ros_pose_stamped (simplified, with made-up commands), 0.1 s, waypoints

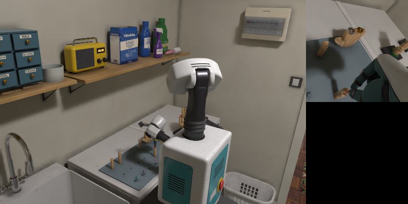R 471 -539 961, 2 0 -100, 51 -86 1, 0, tips 15 42 124, 17 53 126, 6 45 63, -11 43 56, -22 42 51. Base. Camera -276 630 1761, 52 -78 -35, -83 -56 3
pose: {position: {x: 0.4706, y: -0.5392, z: 0.9612}, orientation: {x: 0.964, y: 0.266, z: 0.007, w: 0.004}}
gripper: {position: 0.0000}
thumb: {thumb_x: 0.0149, thumb_y: 0.0419, thumb_z: 0.1244}
index: {index_x: 0.0170, index_y: 0.0534, index_z: 0.1257}
middle: {middle_x: 0.0062, middle_y: 0.0448, middle_z: 0.0629}
ring: {ring_x: -0.0105, ring_y: 0.0434, ring_z: 0.0557}
little: {little_x: -0.0221, little_y: 0.0417, little_z: 0.0512}
base: {forward: 0.0000, left: 0.0000, turn_left: 0.000}

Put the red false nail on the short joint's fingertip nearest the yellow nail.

pose: {position: {x: 0.4695, y: -0.5412, z: 0.9483}, orientation: {x: 0.966, y: 0.256, z: 0.026, w: 0.023}}
thumb: {thumb_x: 0.0157, thumb_y: 0.0498, thumb_z: 0.1209}
index: {index_x: 0.0184, index_y: 0.0449, index_z: 0.1226}
middle: {middle_x: 0.0062, middle_y: 0.0448, middle_z: 0.0627}
ring: {ring_x: -0.0107, ring_y: 0.0437, ring_z: 0.0554}
little: {little_x: -0.0213, little_y: 0.0407, little_z: 0.0520}
base: {forward: 0.0001, left: 0.0003, turn_left: 0.000}
